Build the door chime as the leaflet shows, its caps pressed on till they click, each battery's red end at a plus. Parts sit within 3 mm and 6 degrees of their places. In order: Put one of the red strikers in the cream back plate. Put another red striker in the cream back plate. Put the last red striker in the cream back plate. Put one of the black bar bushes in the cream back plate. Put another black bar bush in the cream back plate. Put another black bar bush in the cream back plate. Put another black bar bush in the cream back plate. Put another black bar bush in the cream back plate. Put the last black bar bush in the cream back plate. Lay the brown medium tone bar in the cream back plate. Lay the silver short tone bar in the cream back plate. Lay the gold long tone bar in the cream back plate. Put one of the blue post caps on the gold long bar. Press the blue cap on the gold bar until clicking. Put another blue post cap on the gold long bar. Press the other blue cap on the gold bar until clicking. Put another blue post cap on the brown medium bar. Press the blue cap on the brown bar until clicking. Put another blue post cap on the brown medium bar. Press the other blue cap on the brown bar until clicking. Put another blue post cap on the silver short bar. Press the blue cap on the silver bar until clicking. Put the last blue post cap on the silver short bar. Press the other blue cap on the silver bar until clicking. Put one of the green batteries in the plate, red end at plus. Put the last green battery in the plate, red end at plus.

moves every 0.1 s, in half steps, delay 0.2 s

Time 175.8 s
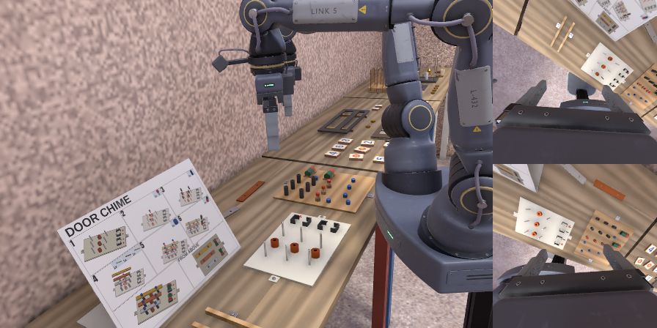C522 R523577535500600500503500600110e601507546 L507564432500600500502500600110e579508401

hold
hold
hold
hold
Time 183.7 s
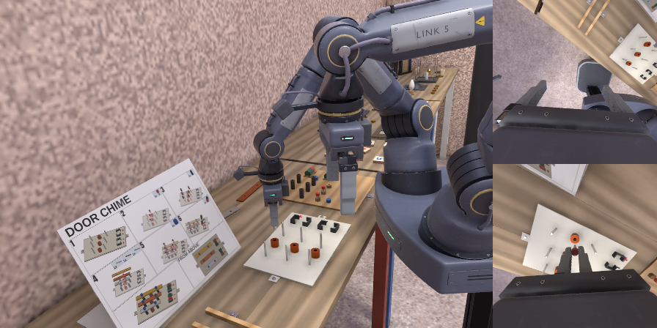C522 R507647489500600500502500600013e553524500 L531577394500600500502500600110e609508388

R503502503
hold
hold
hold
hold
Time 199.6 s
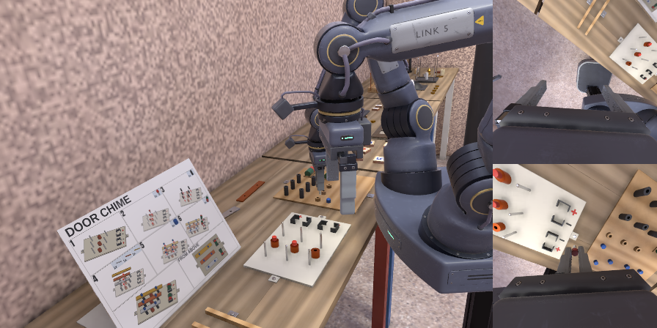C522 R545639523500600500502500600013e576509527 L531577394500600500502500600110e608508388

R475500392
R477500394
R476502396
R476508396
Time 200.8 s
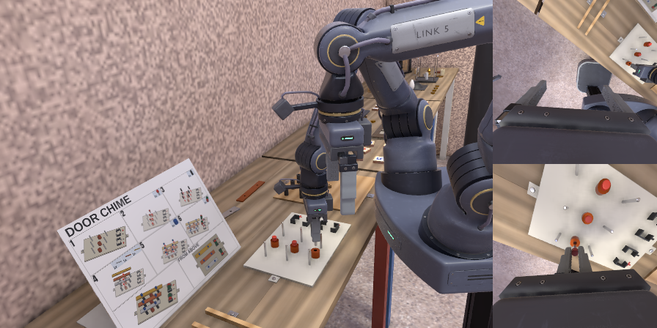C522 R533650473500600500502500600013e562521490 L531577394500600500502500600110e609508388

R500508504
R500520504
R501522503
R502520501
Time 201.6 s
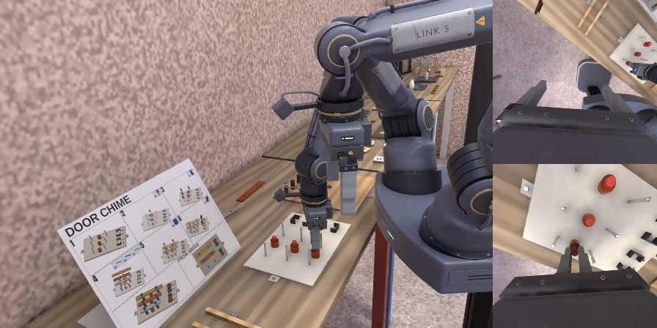C522 R532656473500600500502500600013e558525488 L531577394500600500502500600110e609508388

hold
hold
R501498503500500500511
hold
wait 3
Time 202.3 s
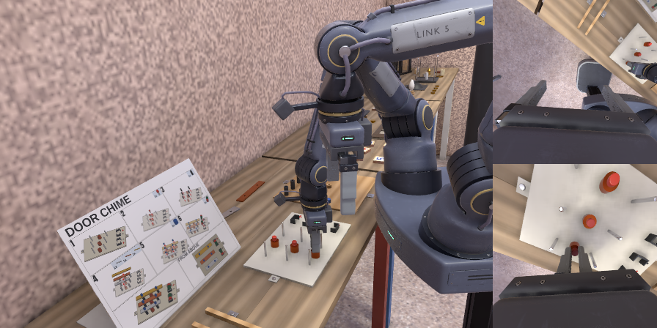C522 R532658473500600500502500600013e557527487 L531577394500600500502500600110e609508388

hold
R502486501
R503464503
R504448523500500500507
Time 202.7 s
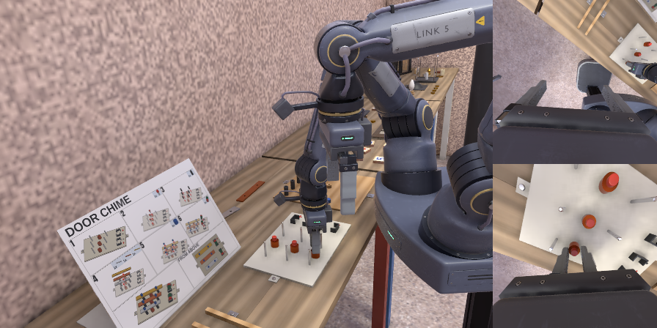C522 R532658474500600500502500600024e557527487 L531577394500600500502500600110e609508388

R504440557
R503448587
R505470603
R506486612
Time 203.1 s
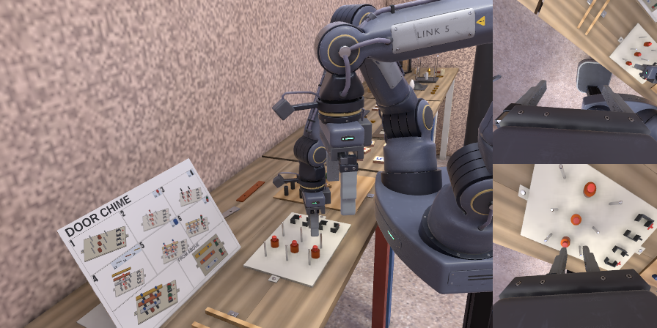C522 R532647481500600500502500600031e563519495 L531577394500600500502500600110e609508388

R505496614
R506500612
R507500610
R504498611
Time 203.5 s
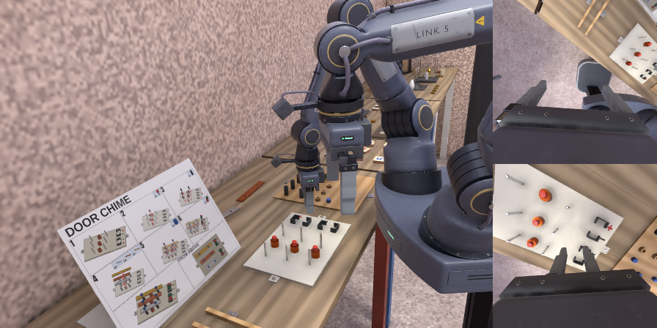C522 R533644506500600499502500600031e564514513 L531577394500600500502500600110e609508388

R505498614
R504500611
R505500609
R505504609
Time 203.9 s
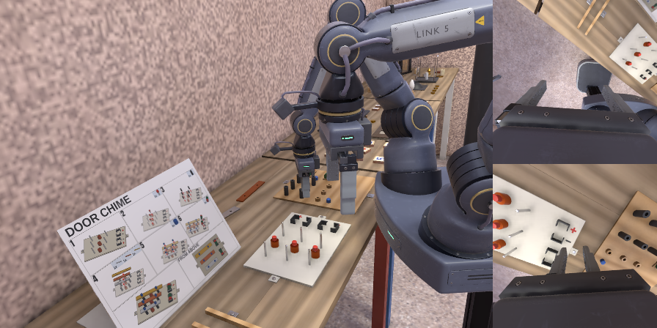C522 R534644534500600499502501600031e566514533 L531577394500600500502500600110e609508388

R504510611
R505520592
R504528555
R503526525
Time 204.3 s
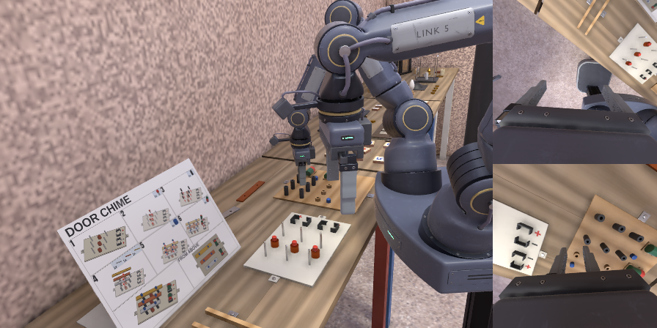C522 R535646555500600500502500600031e568516544 L531577394500600500502500600110e609508388

R501512509
hold
hold
hold
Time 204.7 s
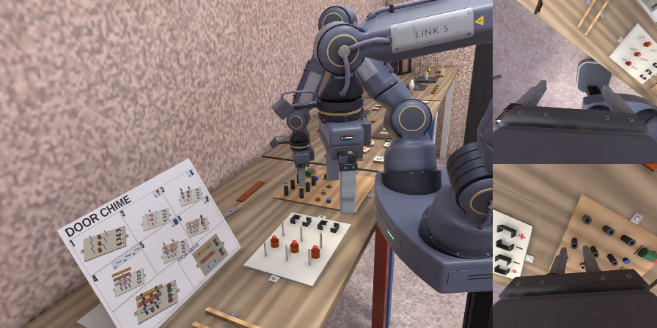C522 R535650560500600500502500600031e565520549 L531577394500600500502500600110e609508388

hold
hold
R501498496
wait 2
R502500501
hold
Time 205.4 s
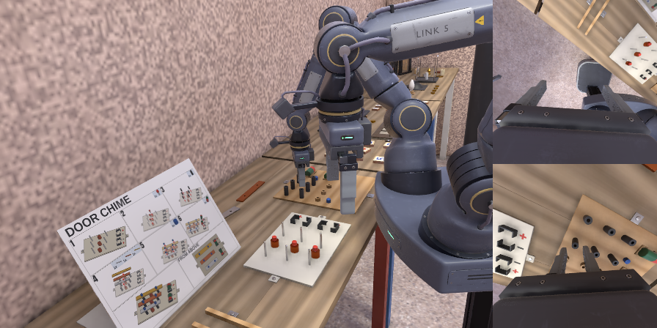C522 R535650559500600500502500600031e565520549 L531577394500600500502500600110e609508388

R502508501
R500524500
R500534500
R502536501
R502528501
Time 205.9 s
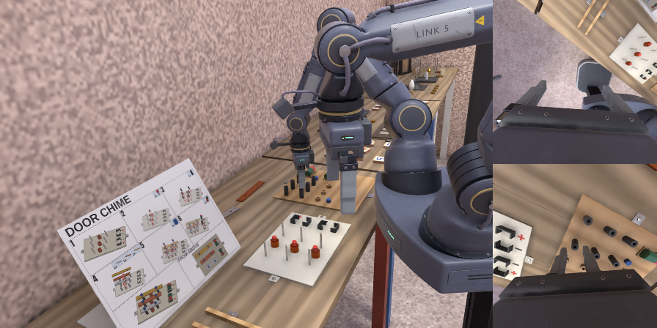C522 R535653560500600500502500600031e563522549 L531577394500600500502500600110e609508388

R502512501
hold
hold
R502498501500500500470
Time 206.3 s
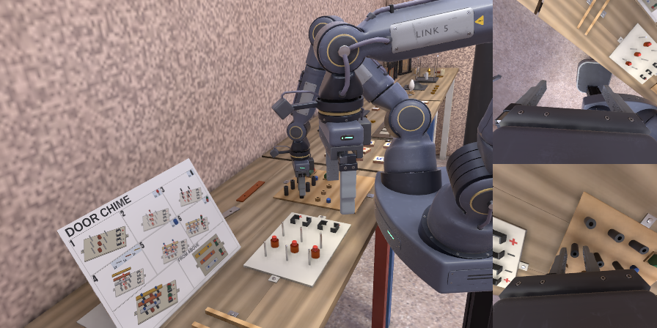C522 R535659560501600500502500600031e558526551 L531577395500600500502500600110e609508388

hold
hold
hold
R501500498
hold
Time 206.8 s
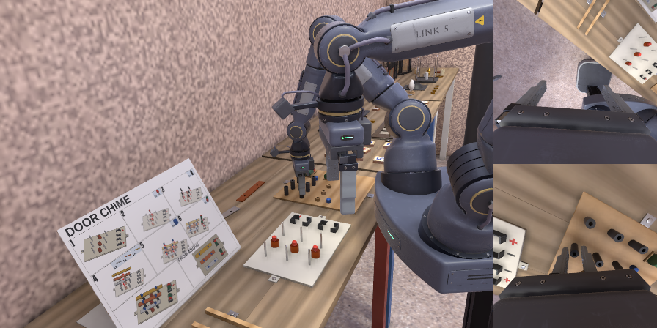C522 R535659560501600500502500600017e558526551 L531577394500600500502500600110e609508388

R500488500
R502466501
R503440499
R501418496
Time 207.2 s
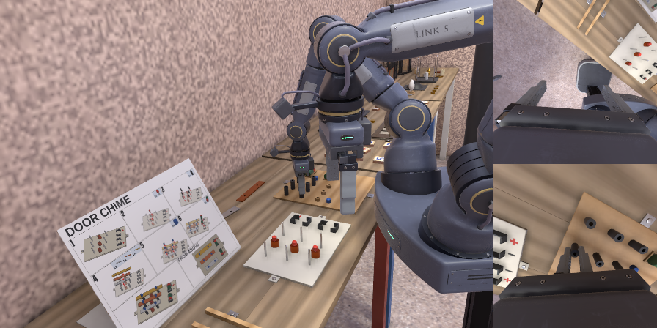C522 R535657560501600500502500600014e561523550 L531577395500600500502500600110e609508388

R493418474
R480436441500500500500e536466456
R470460416e507480449
R465480401
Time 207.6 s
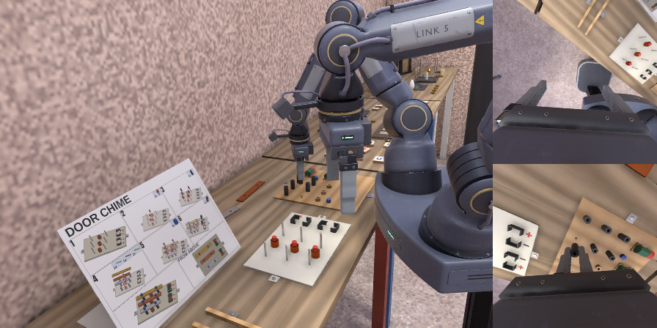C522 R534642557500600500502500600014e571515546 L531577395500600500502500600110e609508388

R463492396
R464498394
R465498396
R464500398
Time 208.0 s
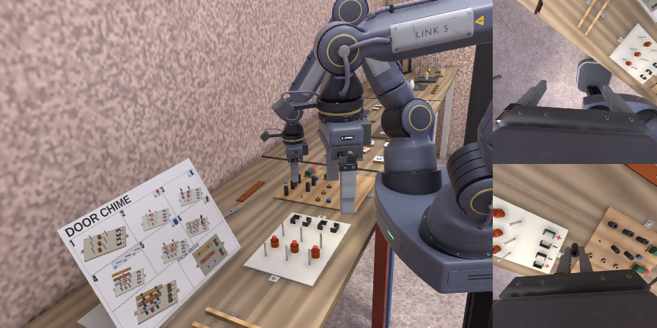C522 R526637537500600500502500600014e570513535 L531577394500600500502500600110e608508388

R464504398
R464510398
R472518418
R482528446
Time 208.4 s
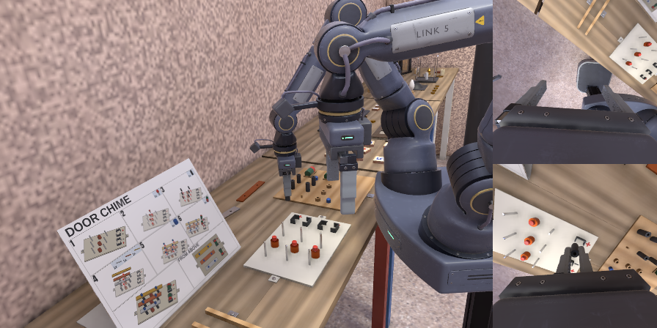C522 R518637514500600500502500600014e563515522 L531577394500600500502500600110e609508388

R492526476
hold
hold
hold
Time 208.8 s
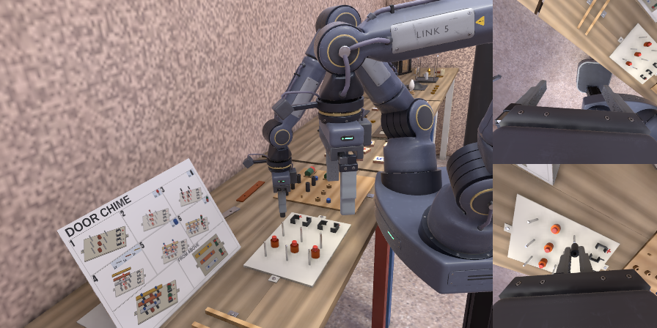C522 R513642501501600500502500600014e557519513 L531577394500600500502500600110e609508388

hold
hold
R501500503
hold
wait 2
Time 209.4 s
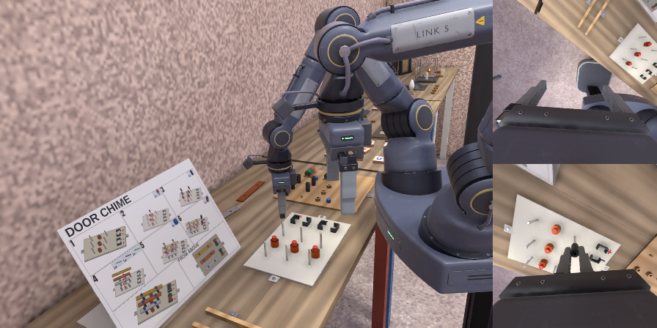C522 R513643501500600500502500600014e556519513 L531577394500600500502500600110e609508388

R501510503
R501520503
R502520501
R502518501
R502524501
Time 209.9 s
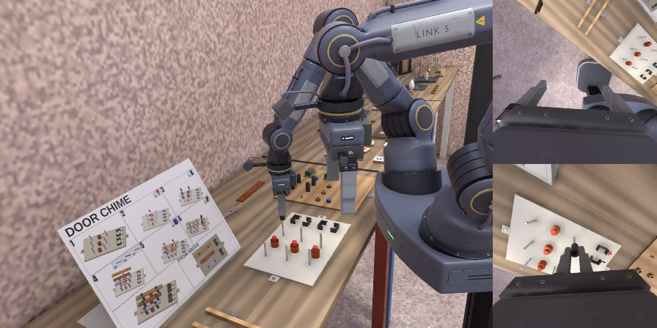C522 R513645501500600500502500600014e555521512 L531577394500600500502500600110e609508388

R502532501
R502536501
R502538501
R502534501
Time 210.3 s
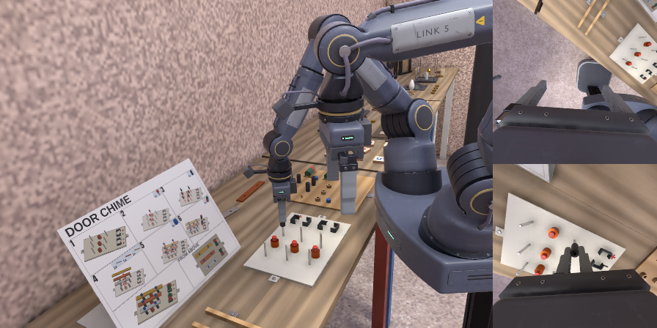C522 R513651501500600500502500600014e551524511 L531577394500600500502500600110e609508388

R502526501
R502512501
hold
hold
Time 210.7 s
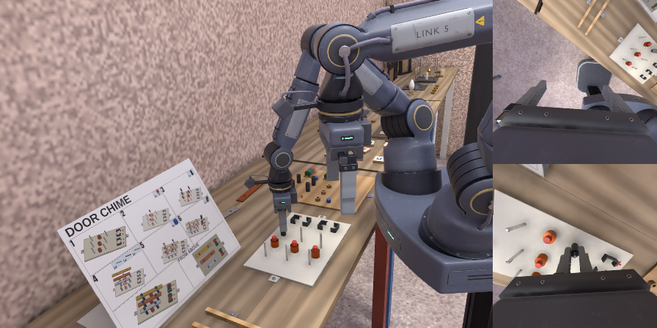C522 R513658501500600500502500600014e546529510 L531577394500600500502500600110e609508388

R501500503500500500511
hold
hold
hold
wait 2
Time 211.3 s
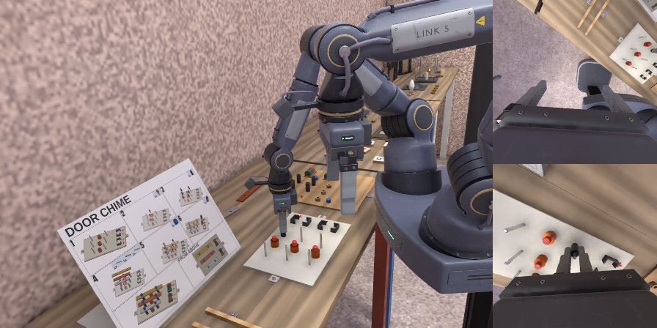C522 R513659501500600500502500600015e546529510 L531577394500600500502500600110e609508388

R502486501
R502466501
R503448508
R507440522
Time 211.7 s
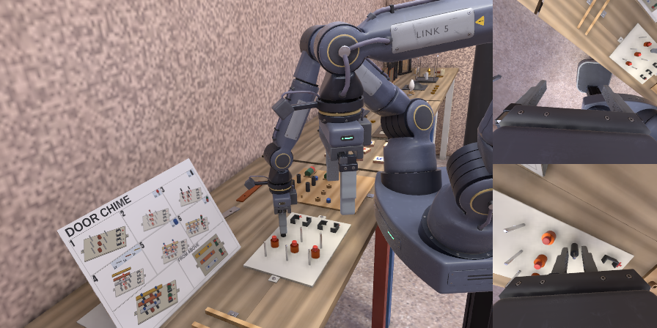C522 R513658501500600500502500600025e546529510 L531577394500600500502500600110e609508388

R509448549500500500505
R513466582
R515482605
R517492612
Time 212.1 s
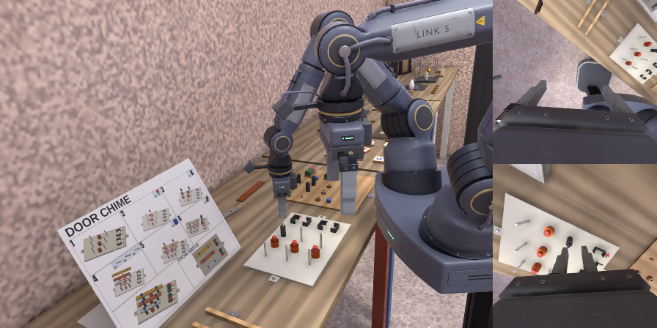C522 R514646506500600500502500600025e554521516 L531577394500600500502500600110e609508388

R517498612
R516500609
R516500609
R517498612
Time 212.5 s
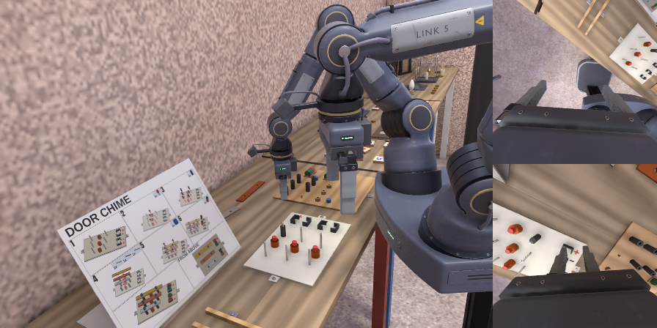C522 R517644530500600500502500600030e558519531 L531577394500600500502500600110e609508388

R516504607
R515510605
R512518584
R509528553
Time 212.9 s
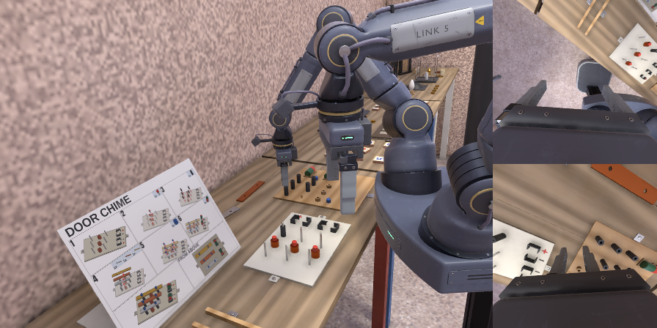C522 R520645554500600500502500600030e562520545 L531577394500600500502500600110e609508388

R505526526
hold
hold
hold
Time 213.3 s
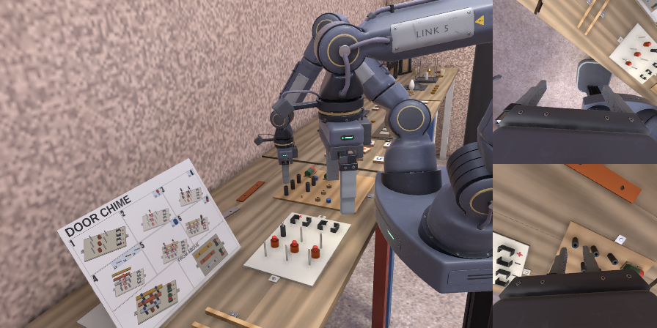C522 R522650568500600500502500600030e560525552 L531577395500600500502500600110e609508388

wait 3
R503500499
hold
hold
R501498498
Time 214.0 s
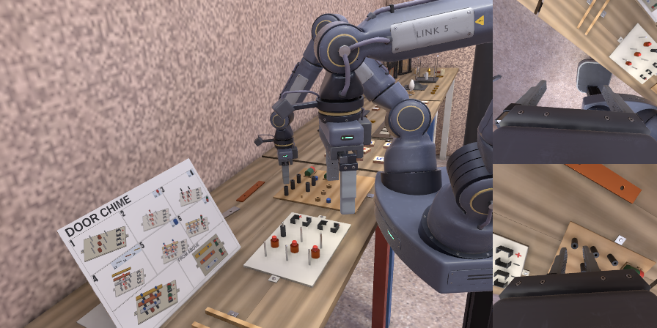C522 R522650567500600500502500600030e560525552 L531577394500600500502500600110e609508388

hold
R503502499
R502516501
R500530500
R498536499
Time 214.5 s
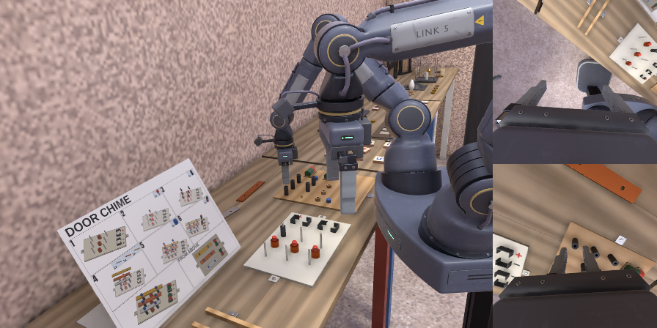C522 R522650567500600500502500600030e560525552 L531577394500600500502500600110e609508388

R501532498
R503520499
hold
hold
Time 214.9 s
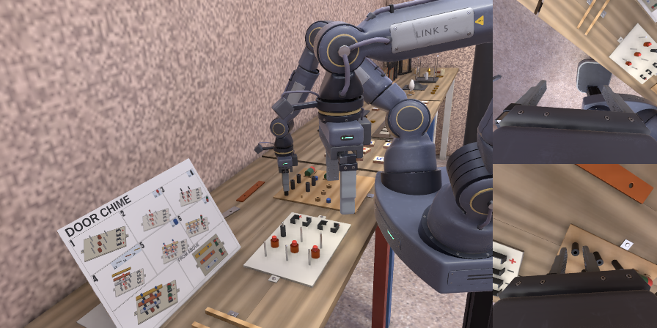C522 R522658567501600500502500600030e555530553 L531577395500600500502500600110e609508388

R502498501500500500470
hold
hold
hold
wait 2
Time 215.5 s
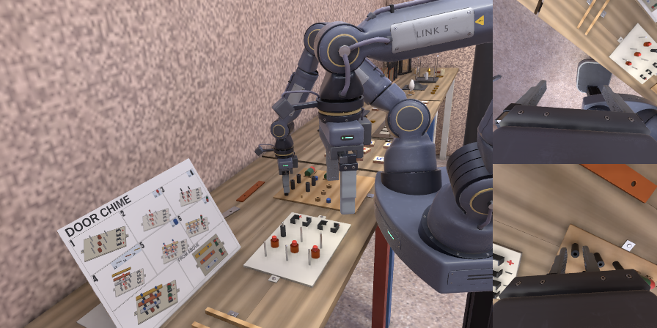C522 R522659567500600500502500600024e555530554 L531577394500600500502500600110e609508388

R501494498
R501476498
R501450496
R499424485
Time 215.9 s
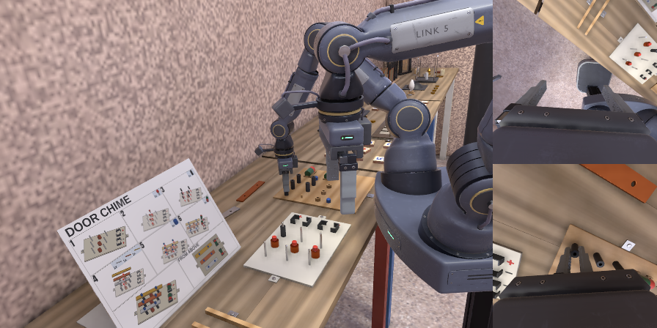C522 R522658567501600500502500600014e556529553 L531577395500600500502500600110e609508388

R493412467
R486426437
R479450410
R475476398
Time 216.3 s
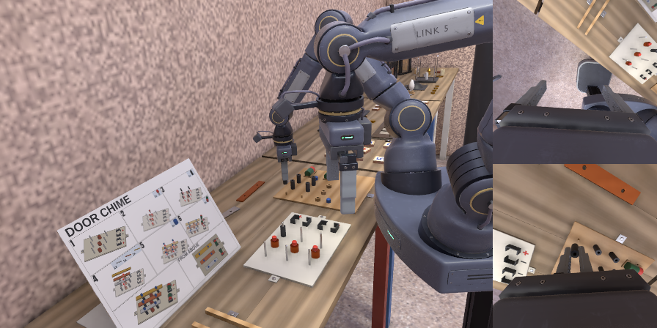C522 R520641562500600500502500600014e565519546 L531577395500600500502500600110e609508388

R474490391e481494443
R474498391
R474498391
R473498393
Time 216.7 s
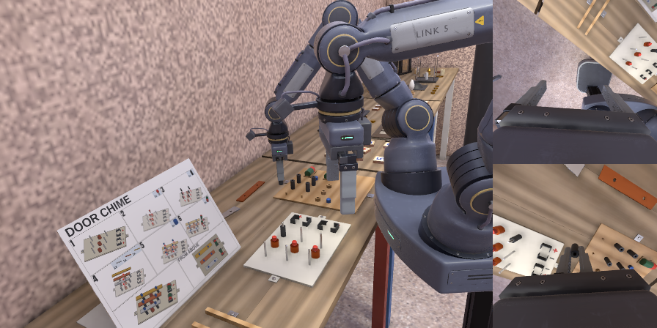C522 R515637539501600500502500600014e562517534 L531577394500600500502500600110e609508388

R475500392
R474500389
R474498391
R473498393
